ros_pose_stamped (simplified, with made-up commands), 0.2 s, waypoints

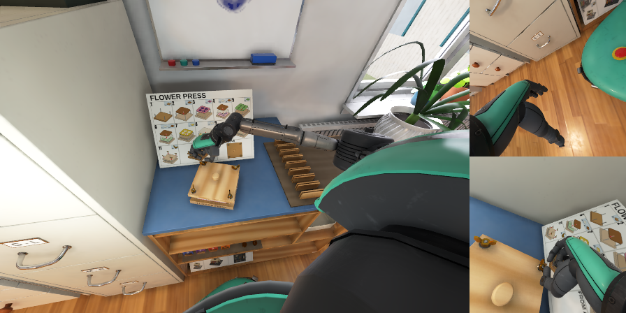R 531 -199 884, 6 0 -100, 77 63 4, 3, tips 18 34 106, 18 60 107, 6 43 74, -10 40 66, -21 39 59. L 50 374 457, -34 19 -92, -94 -2 34, 96, tips 15 12 123, 21 -106 124, 4 -106 125, -13 -107 122, -28 -104 102. Base. Head -33 43. Camera 96 -45 1368, 58 -40 -72, -54 -84 3
right_pose: {position: {x: 0.5314, y: -0.1989, z: 0.8835}, orientation: {x: 0.427, y: 0.904, z: 0.012, w: 0.027}}
right_gripper: {position: 0.0028}
right_thumb: {thumb_x: 0.0176, thumb_y: 0.0339, thumb_z: 0.1058}
right_index: {index_x: 0.0183, index_y: 0.0601, index_z: 0.1073}
right_middle: {middle_x: 0.0061, middle_y: 0.0433, middle_z: 0.0740}
right_ring: {ring_x: -0.0097, ring_y: 0.0399, ring_z: 0.0658}
right_little: {little_x: -0.0212, little_y: 0.0388, little_z: 0.0592}
left_pose: {position: {x: 0.0498, y: 0.3743, z: 0.4568}, orientation: {x: 0.687, y: -0.699, z: -0.191, w: 0.056}}
left_gripper: {position: 0.0960}
left_thumb: {thumb_x: 0.0150, thumb_y: 0.0120, thumb_z: 0.1231}
left_index: {index_x: 0.0211, index_y: -0.1057, index_z: 0.1242}
left_middle: {middle_x: 0.0040, middle_y: -0.1062, middle_z: 0.1253}
left_ring: {ring_x: -0.0126, ring_y: -0.1069, ring_z: 0.1215}
left_little: {little_x: -0.0282, little_y: -0.1044, little_z: 0.1022}
base: {forward: 0.0000, left: 0.0000, turn_left: 0.000}
head: {pan: -0.571, tilt: 0.746}

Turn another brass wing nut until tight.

right_pose: {position: {x: 0.5331, y: -0.1975, z: 0.8850}, orientation: {x: 0.283, y: 0.959, z: 0.008, w: 0.030}}
right_gripper: {position: 0.0033}
right_thumb: {thumb_x: 0.0176, thumb_y: 0.0336, thumb_z: 0.1065}
right_index: {index_x: 0.0184, index_y: 0.0609, index_z: 0.1080}
right_middle: {middle_x: 0.0056, middle_y: 0.0437, middle_z: 0.0740}
right_ring: {ring_x: -0.0096, ring_y: 0.0400, ring_z: 0.0655}
right_little: {little_x: -0.0211, little_y: 0.0389, little_z: 0.0598}
left_pose: {position: {x: 0.0500, y: 0.3744, z: 0.4567}, orientation: {x: 0.687, y: -0.699, z: -0.191, w: 0.056}}
base: {forward: -0.0001, left: -0.0001, turn_left: 0.000}
